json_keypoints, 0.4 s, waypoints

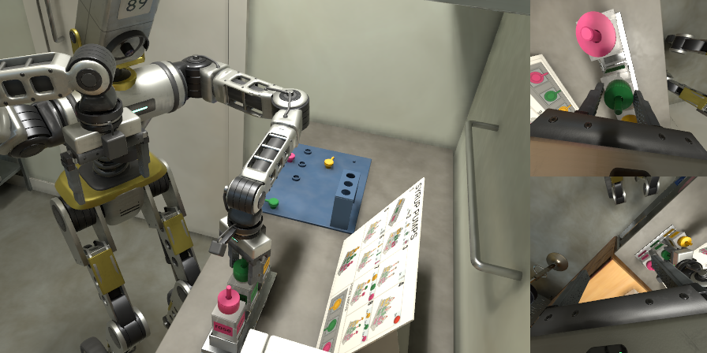R 364 -175 404, 0 0 -100, 0 100 0, 110. L 483 26 142, 0 0 -100, -100 1 0, 52. Base. Camera 1006 -431 920, -58 55 -60, 67 74 5
{"right": {"points": [363.6, -175.4, 524.1, 363.7, -240.4, 404.1, 363.7, -110.4, 404.1]}, "left": {"points": [482.9, 25.5, 262.2, 446.6, 25.9, 142.4, 518.5, 25.2, 142.1]}, "base": [0.0, 0.0, 0.000]}

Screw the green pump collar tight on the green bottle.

{"right": {"points": [363.6, -175.3, 524.1, 363.7, -240.3, 404.1, 363.7, -110.3, 404.1]}, "left": {"points": [482.9, 26.2, 262.3, 458.8, -1.1, 142.5, 506.4, 52.7, 142.2]}}
